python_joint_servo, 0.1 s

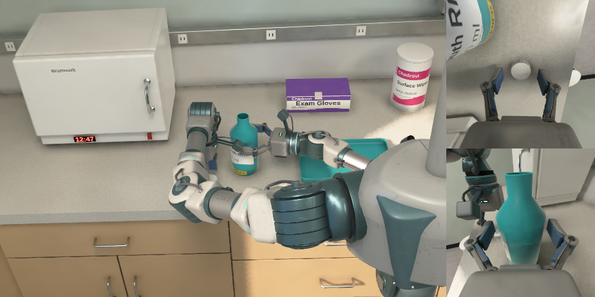R joints 43 -11 -37 48 -75 29 -89, 631 220 1015, 45 89 -5, 89 -45 0, 96. L joints 56 33 -48 62 -124 93 82, 597 333 929, 0 -1 -100, -90 43 -1, 66. Torso joints 470. Camera -692 465 2061, 77 -11 -63, -19 -98 -6
right.servo_j([0.742, -0.194, -0.647, 0.833, -1.313, 0.498, -1.551])
right.gripper.move(0.096)
left.servo_j([0.981, 0.582, -0.836, 1.084, -2.166, 1.632, 1.425])
left.gripper.move(0.066)
torso.move(0.470)

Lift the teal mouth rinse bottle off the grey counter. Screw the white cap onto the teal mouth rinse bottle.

right.servo_j([0.767, -0.232, -0.624, 0.763, -1.297, 0.501, -1.599])
left.servo_j([0.966, 0.578, -0.839, 1.075, -2.172, 1.605, 1.421])
